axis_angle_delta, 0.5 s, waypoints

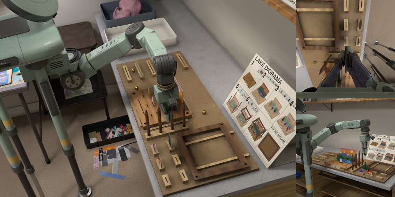R 514 -430 200, 0 -1 -100, -99 14 0, 2. Base. Camera 117 -1370 1126, 25 73 -63, 92 -39 -9

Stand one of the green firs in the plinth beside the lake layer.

position: 1.7 10.9 2.3; rotation: 0.98 -0.19 0.02 0.9; gripper: 0.0
base: 0.0 0.0 0.0
